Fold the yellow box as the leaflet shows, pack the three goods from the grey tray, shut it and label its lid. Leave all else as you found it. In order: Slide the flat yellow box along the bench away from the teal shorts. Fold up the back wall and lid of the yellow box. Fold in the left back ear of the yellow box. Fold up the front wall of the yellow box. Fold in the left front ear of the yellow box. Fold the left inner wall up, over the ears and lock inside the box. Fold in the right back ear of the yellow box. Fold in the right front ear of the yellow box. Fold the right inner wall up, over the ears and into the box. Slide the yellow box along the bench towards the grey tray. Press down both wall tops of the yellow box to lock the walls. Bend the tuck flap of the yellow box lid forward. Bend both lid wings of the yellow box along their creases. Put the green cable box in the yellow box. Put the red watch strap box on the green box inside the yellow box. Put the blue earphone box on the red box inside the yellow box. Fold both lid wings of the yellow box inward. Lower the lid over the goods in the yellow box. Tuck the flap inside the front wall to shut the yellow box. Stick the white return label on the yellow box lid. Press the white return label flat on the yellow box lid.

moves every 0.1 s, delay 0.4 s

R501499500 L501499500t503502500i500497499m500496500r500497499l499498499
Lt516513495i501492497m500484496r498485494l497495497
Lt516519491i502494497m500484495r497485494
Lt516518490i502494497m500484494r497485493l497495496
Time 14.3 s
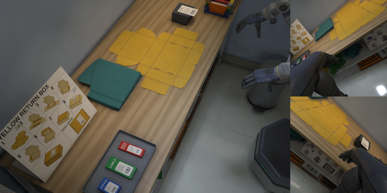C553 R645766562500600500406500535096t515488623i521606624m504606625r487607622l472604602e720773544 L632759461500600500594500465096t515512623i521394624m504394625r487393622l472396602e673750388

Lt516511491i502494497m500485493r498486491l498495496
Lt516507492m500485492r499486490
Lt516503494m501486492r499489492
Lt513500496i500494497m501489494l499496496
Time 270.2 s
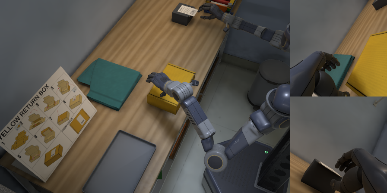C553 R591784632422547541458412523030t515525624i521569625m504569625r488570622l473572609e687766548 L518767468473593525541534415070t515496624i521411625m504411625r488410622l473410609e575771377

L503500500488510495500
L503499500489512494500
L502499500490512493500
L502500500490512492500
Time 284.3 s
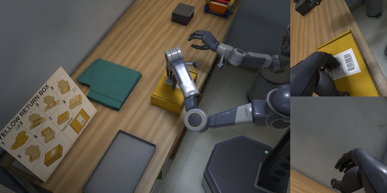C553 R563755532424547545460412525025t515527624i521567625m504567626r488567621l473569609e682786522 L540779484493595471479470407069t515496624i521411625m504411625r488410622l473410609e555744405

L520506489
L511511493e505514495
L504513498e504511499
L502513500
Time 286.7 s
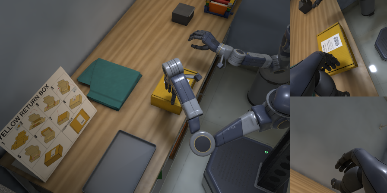C553 R563755532424547545460412525025t515527624i521567625m504567626r488567621l473569609e682786522 L536762449493595470479469407070t515496624i521410626m504411625r488410622l473410609e555739378

hold
hold
hold
R506495506t500496500i500504500m500504499r499505500l500505500 L496495487t500504500i500496500m500495500r500495500l500495498e501490487
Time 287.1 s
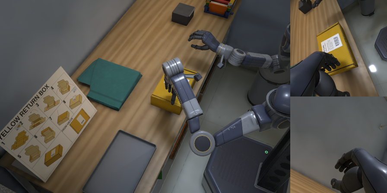C553 R563755532424547545460412525025t515527624i521567625m504567626r488567621l473569609e682786522 L536762450493595470479469407070t515496624i521410626m504411625r488410622l473410609e555739378

R511490514t500487500i500513500m500513499r500512500l500511500 L492490474t500513500i500488500m500487500r500487500l500490495e503483477
R513488516t500480500i500520500m500519500r500516501l499521500 L490488469t501516499i500485499m500484500r500484500e505481474
R512488516t500474500i500525500m500524500r500520501l500522497 L491488470i500489498m500488500e506480475
R512489517t501476500i500525500m500524501r500523500l500522494 L490488471l499494497e507479476
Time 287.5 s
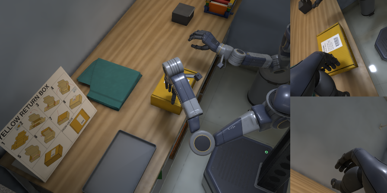C553 R563754532424547545460412525025t515527624i521567625m504567626r488567621l473569609e682786522 L536762449493595470479469407070t515496624i521410626m504411625r488410622l473410609e555739378

R512488517t500480499m500521500r500524499l500514493 L490488471l499494497e507481480
R512488516t500488498 L490488471t500501500l499494497e508486482
R511489515i500504499 L491489473l499495497e507483485
R507493509 L495493483e505487490
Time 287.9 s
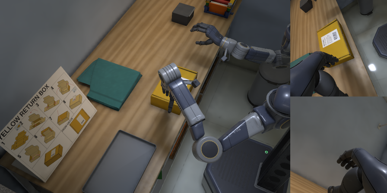C553 R568749539424547545460412524071t515504625i521591626m504589625r488587622l472592608e687783527 L531757436493595470479469407096t515511623i521396625m504395625r488394622l473403606e557731367

Le501495498
R501500500
hold
hold
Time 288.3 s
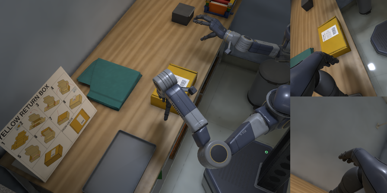C553 R573745546424547545460412524096t515488623i521604625m504606626r488607621l472601604e692778533 L526752424493595470479469407096t515512623i521399626m504394625r488394622l473398603e561723358

hold
hold
hold
hold
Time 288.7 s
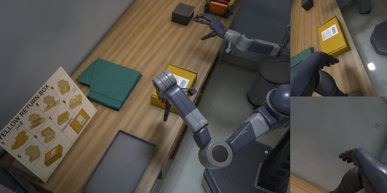C553 R573745546424547545460412524096t515488623i521606624m504606626r488607621l472601604e693777533 L526752424493595470479469407096t516512623i521399626m504394625r488394622l473399604e562722357

hold
hold
hold
hold
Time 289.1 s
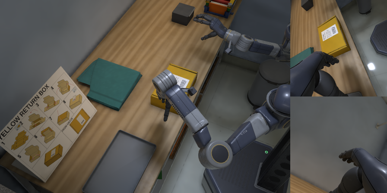C553 R573745546424547545460412525096t515488623i521606624m504606626r488607621l472601604e693777533 L526752424493595470479469407096t516512623i521399626m504394625r488394622l473399604e562722357

hold
hold
hold
hold
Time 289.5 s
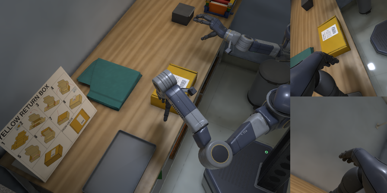C553 R573745546424547545460412525096t515488623i521606624m504606626r488607621l472601604e693777533 L526752424493595470479469407096t516512623i521399626m504394625r488394622l473399604e562722357

done
